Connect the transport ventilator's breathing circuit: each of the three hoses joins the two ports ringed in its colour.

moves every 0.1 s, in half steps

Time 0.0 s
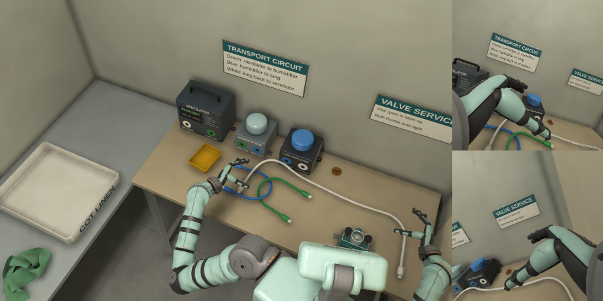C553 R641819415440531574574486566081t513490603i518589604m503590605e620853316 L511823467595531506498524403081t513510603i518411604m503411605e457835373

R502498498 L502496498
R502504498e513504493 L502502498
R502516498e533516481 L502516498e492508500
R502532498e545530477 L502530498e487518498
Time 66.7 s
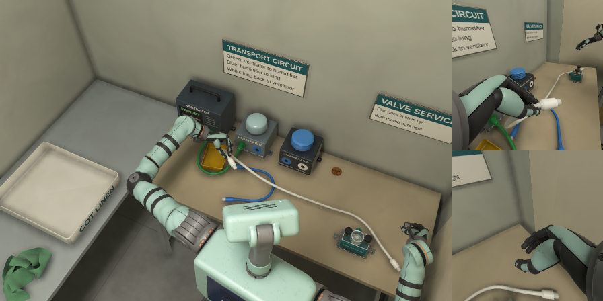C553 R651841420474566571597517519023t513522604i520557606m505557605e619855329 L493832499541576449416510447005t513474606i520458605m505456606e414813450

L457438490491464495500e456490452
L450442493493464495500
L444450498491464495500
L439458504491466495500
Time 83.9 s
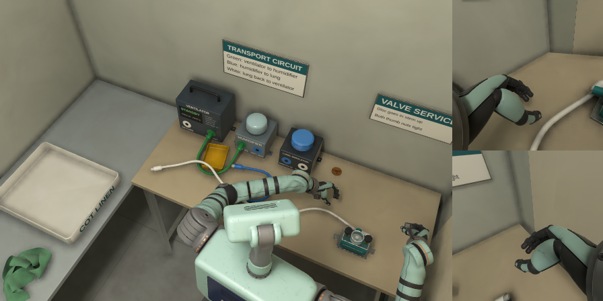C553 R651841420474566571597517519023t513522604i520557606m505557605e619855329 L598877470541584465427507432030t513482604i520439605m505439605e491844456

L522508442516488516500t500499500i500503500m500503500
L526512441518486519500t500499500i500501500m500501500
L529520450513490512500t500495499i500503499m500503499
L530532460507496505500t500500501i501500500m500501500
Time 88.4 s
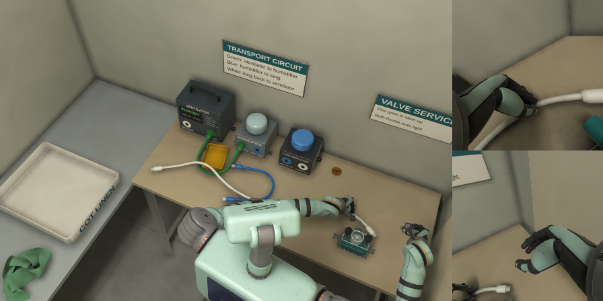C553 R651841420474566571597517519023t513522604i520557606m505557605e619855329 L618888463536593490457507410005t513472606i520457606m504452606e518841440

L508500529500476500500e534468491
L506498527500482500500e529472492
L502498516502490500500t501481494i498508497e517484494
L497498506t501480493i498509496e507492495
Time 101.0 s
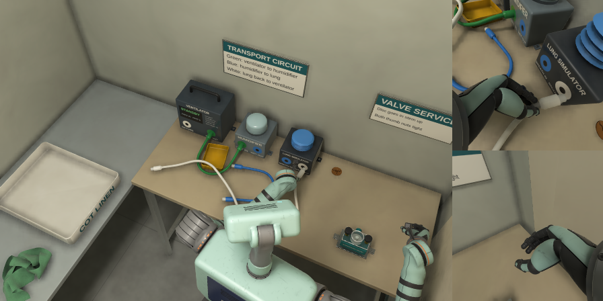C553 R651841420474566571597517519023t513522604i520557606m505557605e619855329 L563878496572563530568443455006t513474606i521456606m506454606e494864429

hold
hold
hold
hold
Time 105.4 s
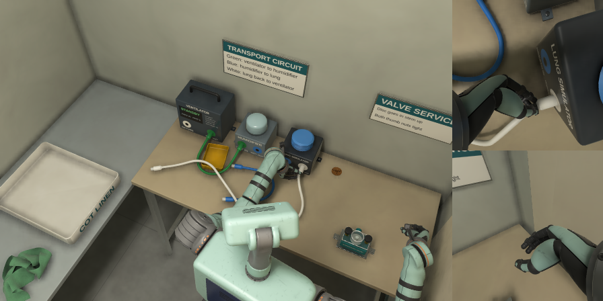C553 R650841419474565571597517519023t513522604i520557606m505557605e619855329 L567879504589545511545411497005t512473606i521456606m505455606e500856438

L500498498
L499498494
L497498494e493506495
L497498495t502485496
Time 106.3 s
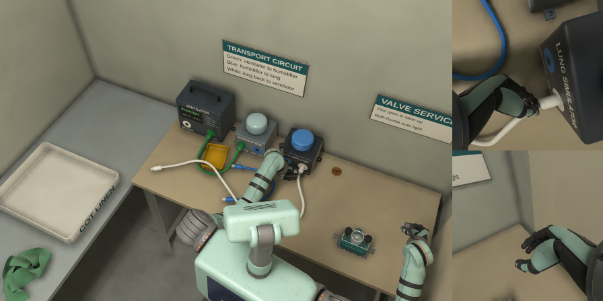C553 R651841420474566571597517519023t513522604i520557606m505557605e619855329 L566879503589545512545411498005t512474606i521458606m505455607e499857437

hold
L499496496t502484495i499503499m500505497
Lt501496497i500491501m500495498
Lt500504498i500486500m499489498
Lt500505498i500484500m499489498
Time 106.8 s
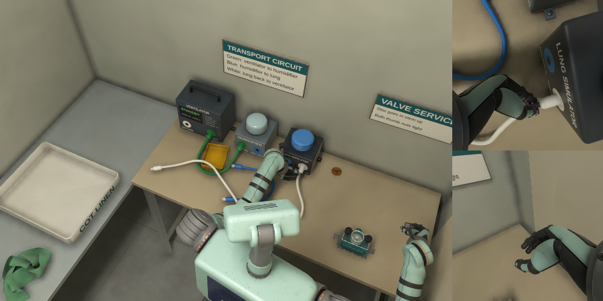C553 R651841420474566571597517519023t513522604i520557606m505557605e619855329 L566879502589545512545411498009t513474605i520454607m506450605e499857436

Lt500506499i499484499m499491500
Lt500503500i499494499m500496501
Lm500499500
hold
Li500502500m500501500
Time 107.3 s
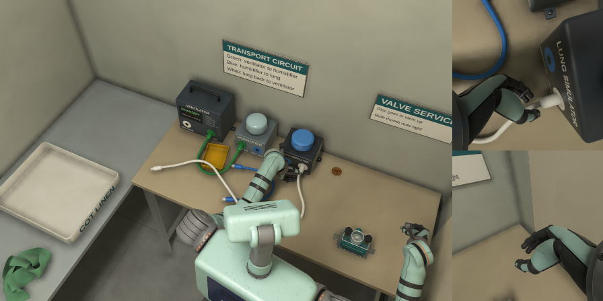C553 R651841420474566571597517519023t513522604i520557606m505557605e619855329 L566879502589545511545411498024t513479604i520442605m505442605e499858436

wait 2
L498498500
hold
L494496501
L481486503
L465476505502500500500
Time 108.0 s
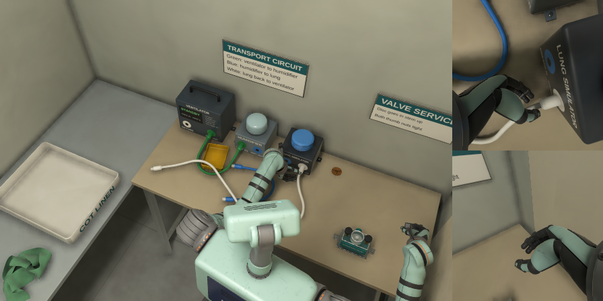C553 R651841420474566571597517519023t513522604i520557606m505557605e619855329 L565878503589545511545411498023t513479604i520443606m505443605e498858436

L444464508506504501500
L434456509512510502500
L441456506519514507500
L451460501525518510500
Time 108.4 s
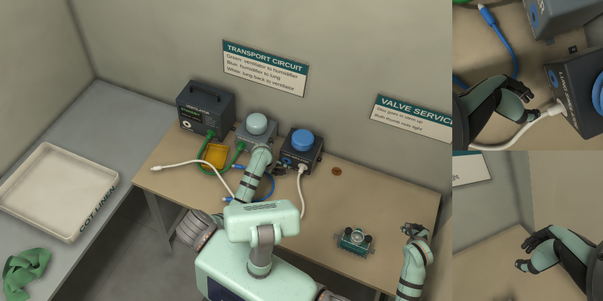C553 R651841420474566571597517519023t513522604i520557606m505557605e619855329 L552870504588546510547413486023t513479604i520443606m505443605e494860436

L458460498527522508500
L460460495527522508500
L463460493527522508500
L462462495527522508500e460506509
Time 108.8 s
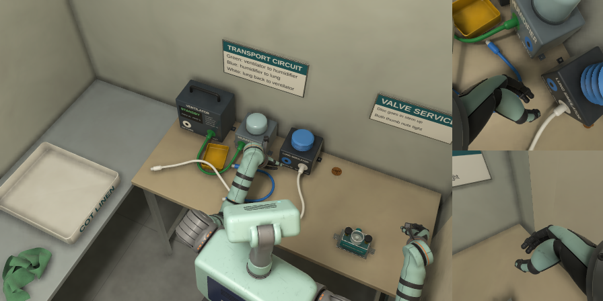C553 R651841420474566571597517519023t513522604i520557606m505557605e619855329 L544862504586550506548422461023t513479604i520443606m505443605e487862436

L462462495527520508500e449504515
L463460493527520508500e450502513
L463460493527522508500
L461460493527522508500
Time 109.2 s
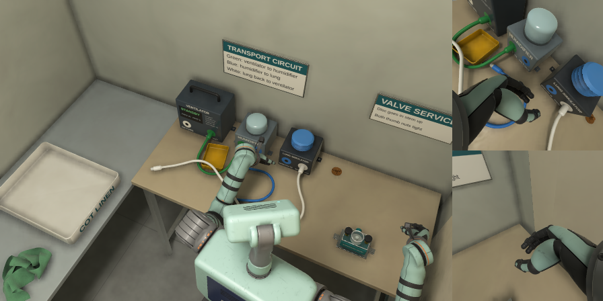C553 R651841420474566571597517519023t513522604i520557606m505557605e619855329 L535854502584555503544436438023t513479604i520443606m505443605e477863439

L463460493527520508500
L463462493527520508500
L463460493527522508500
L463460493527522510500e448490513
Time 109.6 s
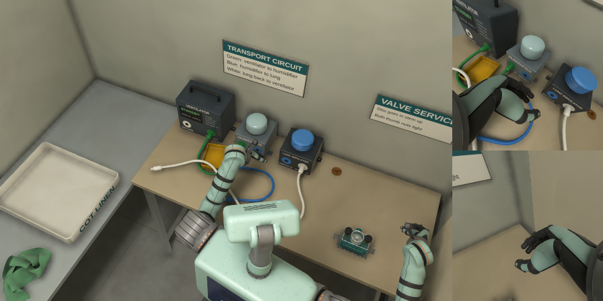C553 R651841420474566571597517519023t513522604i520557606m505557605e619855329 L527845501580559502536454419023t513479604i520443606m505443605e468862440

L463460493527520508500e446488511
L461462493525520508500
L459458492525520508500
L455454492525520508500
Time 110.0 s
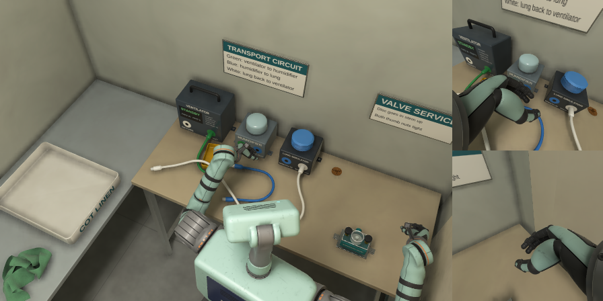C553 R651841420474566571597517519023t513522604i520557606m505557605e619855329 L518837500577564503525474407023t513479604i520443606m505443605e457860442

L455454492518514504500
L461460493508506501500
L476474495
hold
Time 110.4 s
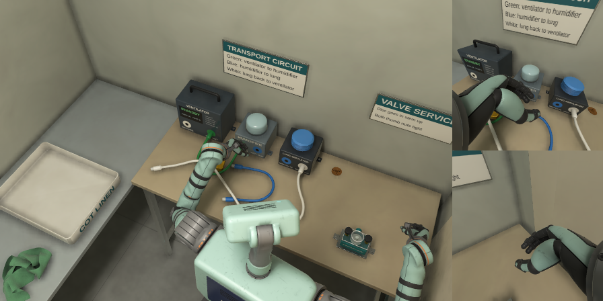C553 R651841420474566571597517519023t513522604i520557606m505557605e619855329 L510829498575566503519483403023t513479604i520443606m505443605e449857444

hold
hold
hold
hold
L499498496
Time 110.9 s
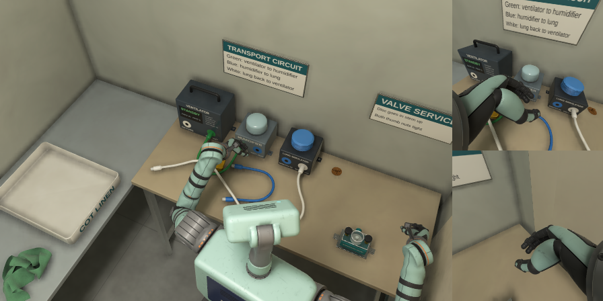C553 R651841420474566571597517519023t513522604i520557606m505557605e619855329 L511829498576565503519483403023t513479604i520443606m505443605e449856444

hold
hold
hold
B500502501
B501508505
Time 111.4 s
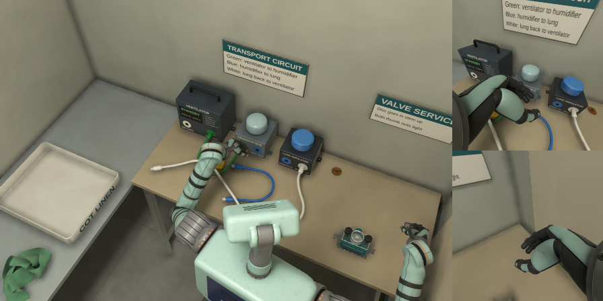C553 R651841420474566571597517519023t513522604i520557606m505557605e619855329 L511829498575566503519482403023t513479604i520443606m505443605e449857444

B502516510
L491500505500500500500 B503525516
L489502506 B504533521
B505541526
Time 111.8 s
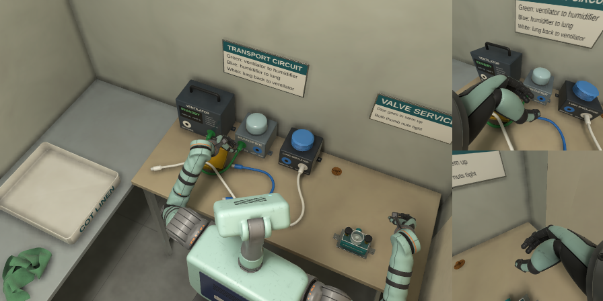C553 R642842430471565570596518523023t513522604i520557606m505557605e612855341 L499829503575566506523483404023t513479604i520443606m505443605e437857448

B505547530
B506553534
B506558537
B506562540
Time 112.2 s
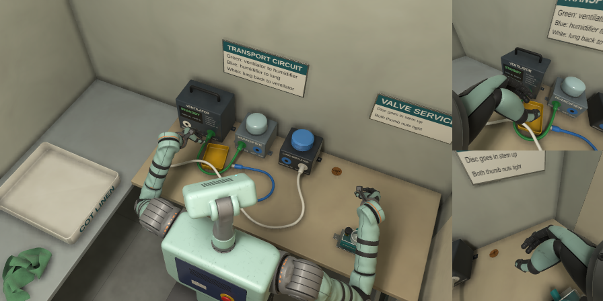C553 R613841461463565566592518534023t513522604i520557606m505557605e595855366 L463829517574566515534483407023t513479604i520443606m505443605e410857454

B506565542
B507567543
B507568543
B506568543
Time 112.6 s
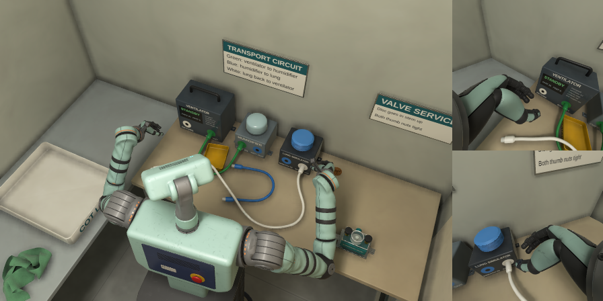C553 R575841491455566561587517546023t513522604i520557606m505557605e570855395 L418829527571566524546483413023t513479604i520443606m505443605e374857458

B506567543
B506564541
B506560538
B506555535
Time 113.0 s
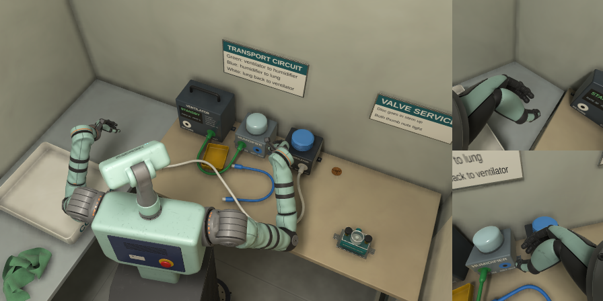C553 R533841516448566554581517556023t513522604i520557606m505557605e542855419 L374830531568566533556483419023t513479604i520443606m505443605e340857457

B506550532
B505544529
B504537524
B503529518
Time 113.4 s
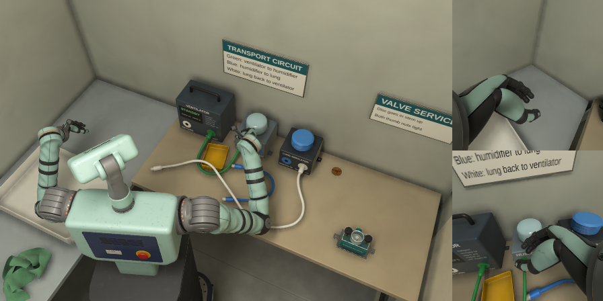C553 R503841530443566549575517563023t513522604i520557606m505557605e520855434 L343830531565566539563482425023t513479604i520443606m505443605e316857453

B503521513
B502513508
hold
hold
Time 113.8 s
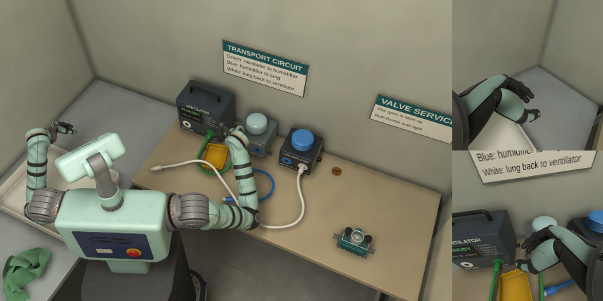C553 R494841533442566548574517565023t513522604i520557606m505557605e513855438 L333829530563566541565483426023t513479604i520443606m505443605e308856452

hold
hold
hold
hold
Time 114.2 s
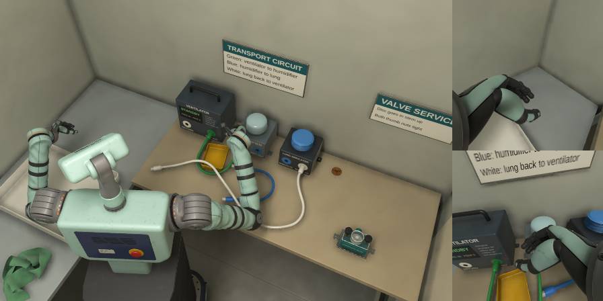C553 R495841533442566548574517565023t513522604i520557606m505557605e513855438 L335829530563566541565483426023t513479604i520443606m505443605e309857452

hold
hold
hold
E498500
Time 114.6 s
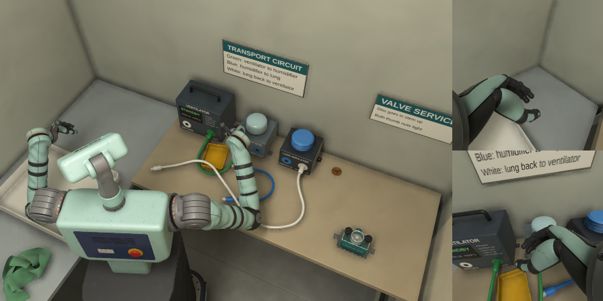C553 R495841533442566548574517565023t513522604i520557606m505557605e513855438 L335829530563566541565483426023t513479604i520443606m505443605e309857452

E486500
E463500
E433500
E404500
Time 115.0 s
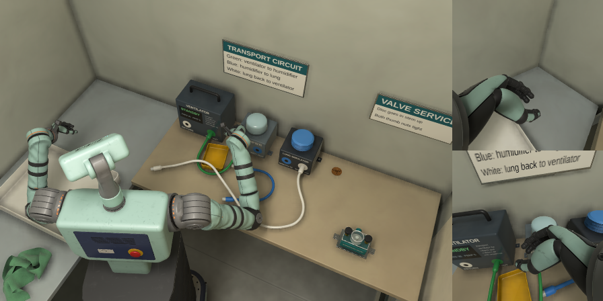C553 R495841533442566548574517565023t513522604i520557606m505557605e513855438 L334829530563566541565483426023t513479604i520443606m505443605e309857452

E378500
E358500
E344500
E338500
